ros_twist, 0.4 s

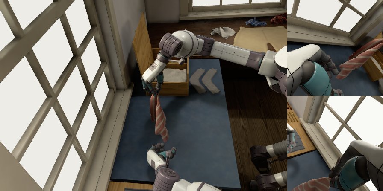R 786 20 376, -1 0 -100, 85 52 -1, 0, tips 19 46 154, 31 60 154, 6 61 155. L 715 250 227, -41 -79 -45, -91 33 26, 41, tips 21 -27 153, 30 -89 155, 6 -89 155. Base. Camera 633 882 1156, 18 -72 -67, -98 -14 -11

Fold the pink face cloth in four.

right_twist: {linear: {x: 0.001, y: 0.000, z: 0.022}, angular: {x: 0.00, y: 0.00, z: 0.42}}
right_gripper: {position: 0.000}
right_thumb: {thumb_x: 0.000, thumb_y: 0.000, thumb_z: 0.000}
right_index: {index_x: 0.000, index_y: 0.000, index_z: 0.000}
right_middle: {middle_x: 0.000, middle_y: 0.000, middle_z: 0.000}
left_twist: {linear: {x: 0.016, y: -0.010, z: -0.003}, angular: {x: -0.05, y: 0.07, z: 0.02}}
left_gripper: {position: 0.048}
left_thumb: {thumb_x: 0.000, thumb_y: 0.004, thumb_z: 0.000}
left_index: {index_x: 0.000, index_y: -0.004, index_z: 0.000}
left_middle: {middle_x: 0.000, middle_y: -0.002, middle_z: 0.000}
cmd_vel: {linear: {x: 0.000, y: 0.000}, angular: {z: 0.000}}
